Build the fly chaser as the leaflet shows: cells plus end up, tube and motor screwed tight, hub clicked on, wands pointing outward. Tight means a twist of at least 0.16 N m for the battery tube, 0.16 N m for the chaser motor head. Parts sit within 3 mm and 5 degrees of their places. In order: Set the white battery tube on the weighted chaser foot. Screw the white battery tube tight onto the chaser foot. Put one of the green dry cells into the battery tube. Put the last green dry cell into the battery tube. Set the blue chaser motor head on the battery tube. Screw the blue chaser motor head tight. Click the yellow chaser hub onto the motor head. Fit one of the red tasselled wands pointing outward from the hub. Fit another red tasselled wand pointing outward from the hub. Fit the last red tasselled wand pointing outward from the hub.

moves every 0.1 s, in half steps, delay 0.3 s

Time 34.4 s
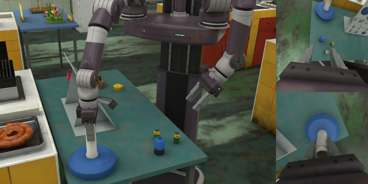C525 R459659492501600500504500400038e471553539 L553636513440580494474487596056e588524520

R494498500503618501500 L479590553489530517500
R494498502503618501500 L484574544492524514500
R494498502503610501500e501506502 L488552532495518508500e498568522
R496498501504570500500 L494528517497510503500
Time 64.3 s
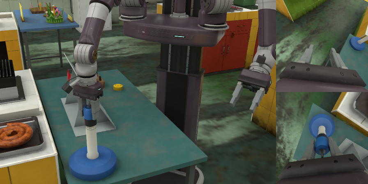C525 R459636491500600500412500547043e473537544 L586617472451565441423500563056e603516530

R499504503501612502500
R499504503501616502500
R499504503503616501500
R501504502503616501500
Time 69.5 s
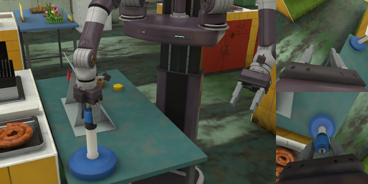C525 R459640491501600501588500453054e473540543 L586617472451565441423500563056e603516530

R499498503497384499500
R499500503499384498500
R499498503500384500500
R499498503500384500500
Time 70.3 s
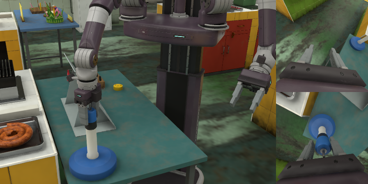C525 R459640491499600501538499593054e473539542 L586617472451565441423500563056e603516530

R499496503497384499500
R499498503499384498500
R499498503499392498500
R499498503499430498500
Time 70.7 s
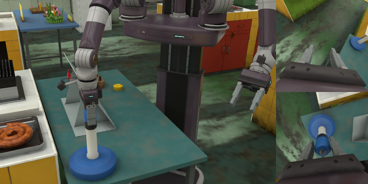C525 R459640491499600500456499590054e473539543 L586617472451565441423500563056e603516530

hold
R499498503500496500500
R501498502498500501479
hold
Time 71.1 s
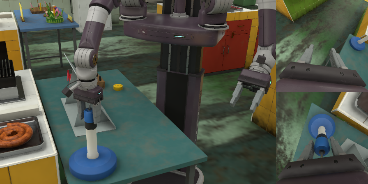C525 R459640491500600500413500549054e473539543 L586617472451565441423500563056e603516530

hold
hold
R499498503500508500500
R499498503500548500500
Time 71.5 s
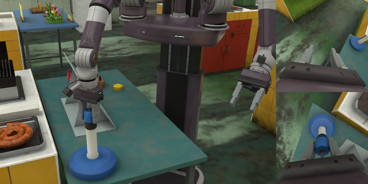C525 R459640491499600499412500547044e473538543 L586617472451565441423500563056e603516530

R499500503500590500500
R499500503503612501500
R499500503503614501500
R501498502501616502500
R501498502501616502500
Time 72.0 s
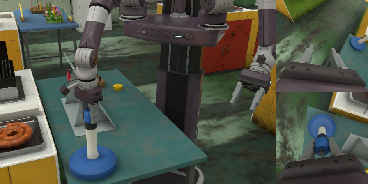C525 R459640491499600499431500573044e473538543 L586617472451564441423500563056e603515530

R500498500503616501500
R502498499503616501500
R501498497503616501500
R501498497503616501500
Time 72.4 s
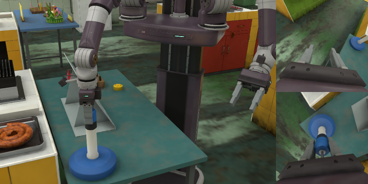C525 R458640492499600500508500600044e473538543 L586617472451564441423500563056e603516530

R500498496500616500500e499512503 Le502500499
R499498496500616500500
R498498494500618500500
R498498494500616500500
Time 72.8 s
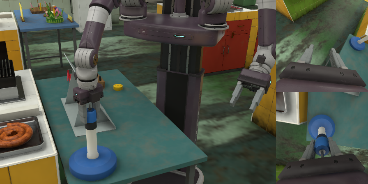C525 R459640492499600501579500561043e473539542 L586617472451564441423500563056e603516530

R498498494498616501500
R496498495498616501500
R496498495499616503500
R494498496501616502500
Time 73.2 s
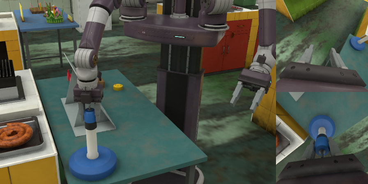C525 R459640492500600502598500482043e473540543 L586617472451564441423500563056e603516529

R494498496501616502500
R494498496501616502500
R492498496501616502500
R493498498501616504500
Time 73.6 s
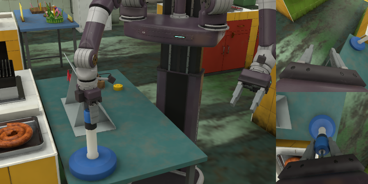C525 R460640492501600501561500421043e473540543 L586617472451564441423500563056e603516529

R493498498503616503500
R494498500503616501500
R494498500503616501500
R494498500503616501500
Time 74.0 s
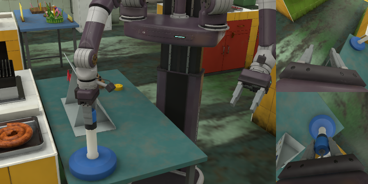C525 R460640491501600499472499404043e473539543 L586617472451564441423500563056e603515529

R494498502503616501500
R494498502503610501500
R494498502503570501500
R496498501503528501500
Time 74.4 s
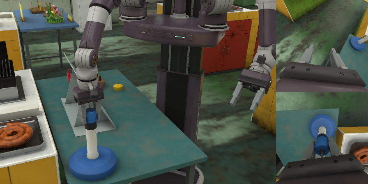C525 R459640491500600498410500456043e473539543 L586617472451564441423500563056e603515529

hold
hold
R496498501500498500511
hold
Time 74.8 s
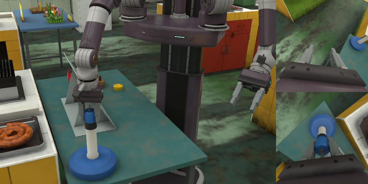C525 R459641491500600499400500507043e473539543 L586617472451564441423500563056e603515530

hold
hold
R500496504500492500500
R500498504500454500500
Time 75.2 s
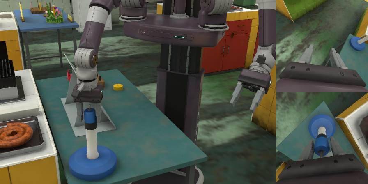C525 R459640491500600498400500507054e473539543 L586617472451565441423500563056e603515530

R499498503500410500500
R501498502499388498500
R501498502499384498500
R500500504499384498500
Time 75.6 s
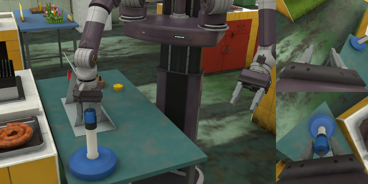C525 R459640491500600499400500495054e473539543 L586617472451564441423500563056e603515530

R500498504499384498500
R499498503499384498500
R499498503499384498500
R499498503497384499500
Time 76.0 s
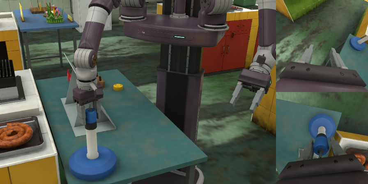C525 R459640491501600499436500423054e473539543 L586617472451565441423500563056e603515530

R499498503497384499500
R499498503499384498500
R499498503499384498500
R499498503499384498500
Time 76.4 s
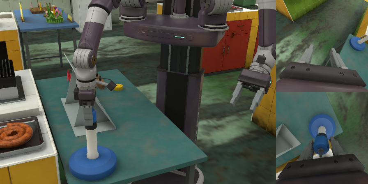C525 R459640491501600500514500401054e472539543 L586617472451565441423500563056e603515530

R500498504499384498500
R501498504500384500500
R499498503498384501500
R499498503497384499500
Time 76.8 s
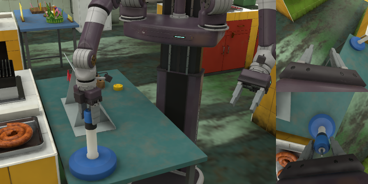C525 R459640491501600501583499444054e472540542 L586617472451565441423500563056e603515530

R499498503499384498500
R499498503499384498500
R499500503499384498500
R499500503499384498500
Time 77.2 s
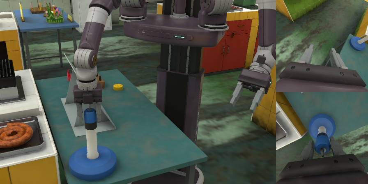C525 R459640491500600501599500514054e473539542 L586617472451565441423500563056e603515530

R499498503497384499500
R499498503497384499500
R499498503498384501500
R499498503498384501500
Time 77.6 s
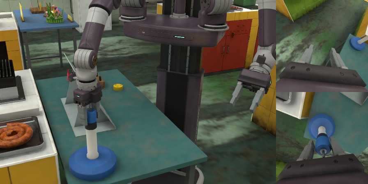C525 R459641491500600501547499588054e473540542 L586617472451565441423500563056e603515530

R499498503499384498500
R499498503499384498500
R499498503499392498500
R499498503499430498500
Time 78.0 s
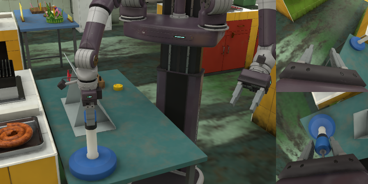C525 R459640491499600500476500597054e473539542 L586617472451565441423500563056e603515530

Re502506506
R499498503498496501500
R501498502498500501479
hold
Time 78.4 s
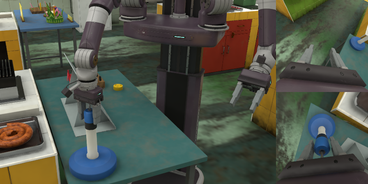C525 R459641491499600500414499552054e473539542 L586617472451565441423500563056e603515530

hold
hold
R499498503500508500500
R499498503500548500500
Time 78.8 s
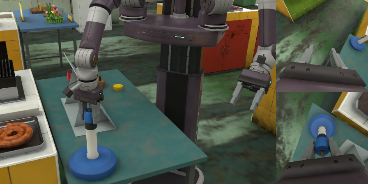C525 R459640491499600499412500547044e473539543 L586617472451564441423500563056e603515530

R499498503500590500500
R500498504500612500500
R499498503503614501500
R501498502503616501500
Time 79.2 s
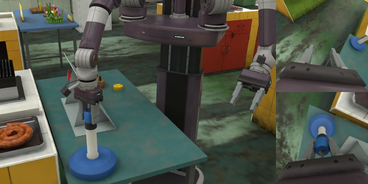C525 R459640491499600499424500565044e473539543 L586617472451565441423500563056e603515530

R501498502501616502500
R500498500501616502500
R500498500503616501500
R501498497503616501500
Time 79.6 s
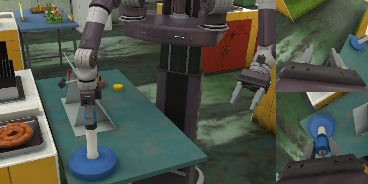C525 R459641492499600500497500600044e473539543 L586617472451564441423500563056e603515530

R501498497503616501500
R500498496500616500500
R499498496500616500500
R498498494500616500500
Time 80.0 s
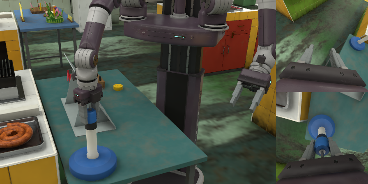C525 R459641492499600501572500569043e473539542 L586617472451564441423500563056e603516529

R498498494500616500500
R498498494498616501500
R496498495498618501500
R496498495499616503500
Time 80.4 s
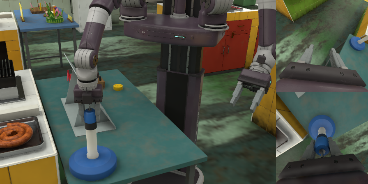C525 R459641492500600502600500493043e473540542 L586617472451564441423500563056e603516529

R494498496501616502500
R494498496501616502500
R494498496501616502500
R492498496501616504500
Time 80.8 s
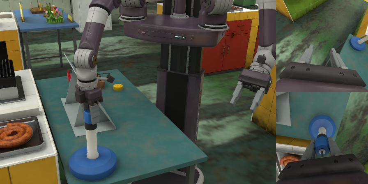C525 R460641492501600501562500421043e472539542 L586617472451564441423500563056e603516529

R493498498501616504500
R493498498501616504500
R494498500503616501500
R494498500503616501500
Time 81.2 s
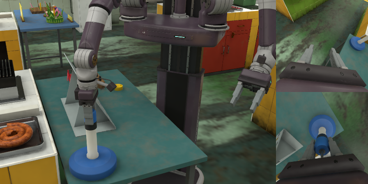C525 R460641492502600499493499400043e472539542 L586617472451564441423500563056e603515529

R494498500503616501500
R494498502503616501500
R494498502503610501500
R494498502503570501500
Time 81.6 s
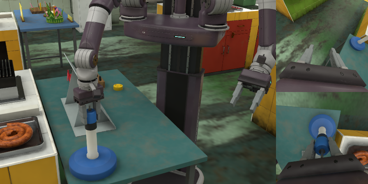C525 R459641491500600498415500447043e473539542 L586617472451564441423500563056e603515529

R496498501503526501500
R496498501502504499500
hold
hold
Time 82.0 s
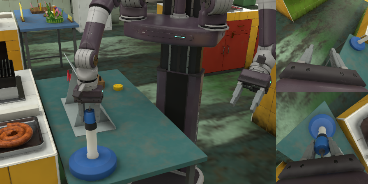C525 R459641491500600498400500505043e473538542 L586617472451564441423500563056e603515529

R496496501502500499511
hold
R497498503
R500500504500498500500
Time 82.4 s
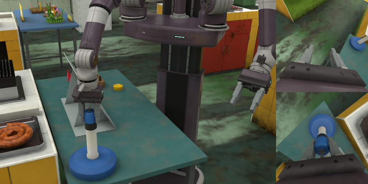C525 R459641491500600499400500507043e473539542 L586617472451564441423500563056e603515530

R500498504500490500500
R501498504500454500500
R501498502500412500500
R499498503499388498500
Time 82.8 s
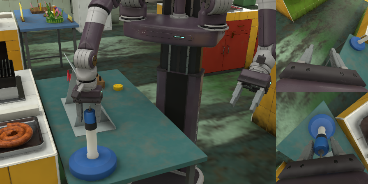C525 R459641491500600499400500507054e473539542 L586617472451565441423500563056e603515530

R499498503499384498500
R499498503497386499500
R501498504497386499500
R500498504499384498500
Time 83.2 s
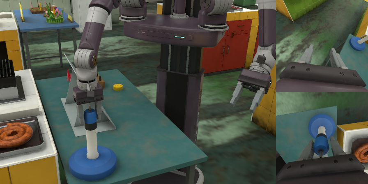C525 R459641491500600500415500447054e473539542 L586617472451565441423500563056e603515530

R499498503499384498500
R499498503499384498500
R499500503499394498500
R499500503500432500500
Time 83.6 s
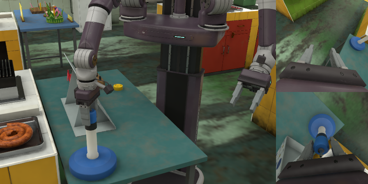C525 R459641491501600499472500404054e472539542 L586617472451564441423500563056e603515530

R499498503500474500500
hold
R499496503500500500479
R499498503
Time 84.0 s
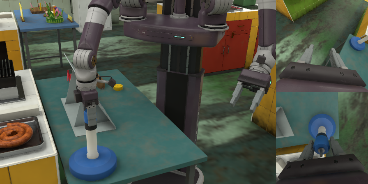C525 R459641491501600500542500409054e472539542 L586617472451565441423500563056e603515530

hold
hold
R500498500500508500500
R500498500500542500500
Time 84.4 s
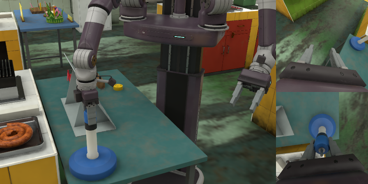C525 R459641491501600501542500409044e472539542 L586617472451564441423500563056e603515530

R500498500500578500500
R500498500501598502500
R500498500501604502500
R499498498501604502500
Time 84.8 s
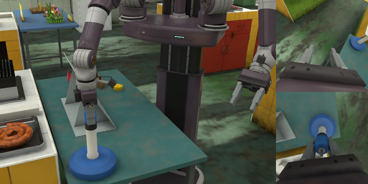C525 R459641492501600500532500405044e472539542 L586617472451564441423500563056e603515530

R499498498501604502500
R499498498501606502500
R499498496503600501500
R497498499502564499500
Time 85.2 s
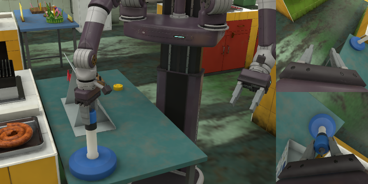C525 R459641492501600499454500411044e472539542 L586617472451564441423500563056e603516529

R497498499500528500500
hold
hold
R496498501500508500531
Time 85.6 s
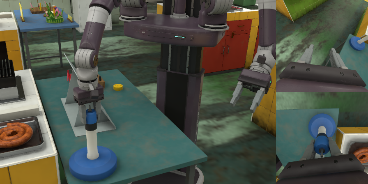C525 R459641491500600499416499446043e473539542 L586617472451564441423500563056e603516529

hold
hold
hold
R500494504
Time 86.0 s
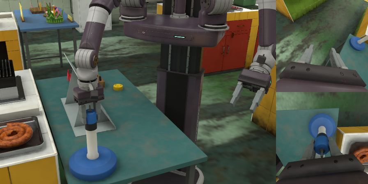C525 R459641491500600499415499447043e473538542 L586617472451564441423500563056e603515530

R500464504
R498430505500500500510
R491406516502498499500
R483404534504496499500
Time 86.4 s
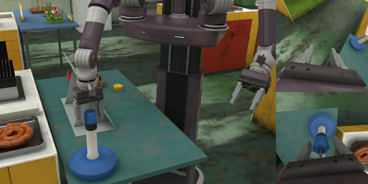C525 R459640491500600499414499450074e473538542 L586617472451565441423500563056e603515530

R468430565502490499500
R455462591502484499500
R448480607502482499500
R446484607502482499500
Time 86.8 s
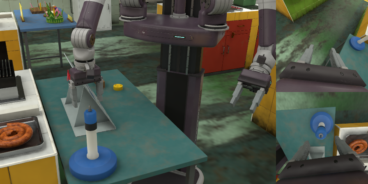C525 R457622495500600499415500448084e472524546 L586617472451564441423500563056e603515530

R448486609502480499500
R451486610502480499500
R452486612502480499500
R454488613502478499500
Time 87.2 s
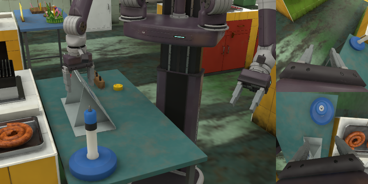C525 R447618513500600499421499439084e467511557 L586617472451564441423500563056e603516529

R459490613502476499500
R463492614503476501500
R466492617504476505500
R467492619505474509500
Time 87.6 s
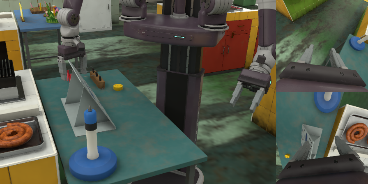C525 R438616536500600499431500428084e460503569 L586617472451564441423500563056e603516529

R472494621510472509500
R477496622512470510500
R481500622516470509500
R485502623518468508500
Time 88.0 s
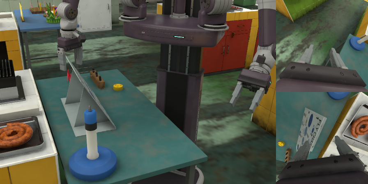C525 R429615562496600501447499415084e456497582 L586617472451564441423500563056e603516529

R492502624522466507500
R499504624525464504500
R505508624527464499500
R511514624528464494500
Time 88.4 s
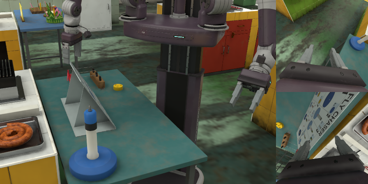C525 R426615587489599509467505406084e455495593 L586617472451565441423500563056e603516529

R519518621531466491500
R524522617531468486500
R531528612530470483500
R538534608528472479500
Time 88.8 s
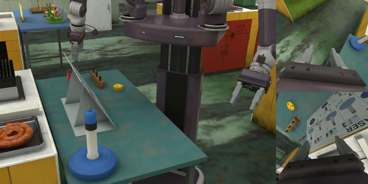C525 R427617609487597521489520403084e457497604 L586617472451564441423500563056e603516529

R545540605528476473500
R552546600527478469500
R555554593524482468500
R559560585519484465500
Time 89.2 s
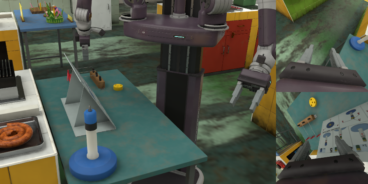C525 R434624634493592540516540410084e456504612 L586617472451564441423500563056e603516529

R563568577516486462500
R564574570513488461500
R565580561511488460500
R567584554506486459500
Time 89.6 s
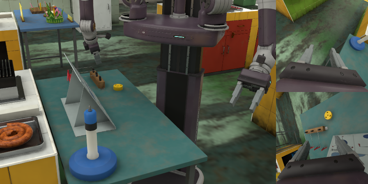C525 R444634651507585551535546418084e449517620 L586617472451564441423500563056e603516529

R566588546501486457500
R565588542496484455500
R561588537492482454500
R557584532487482454500
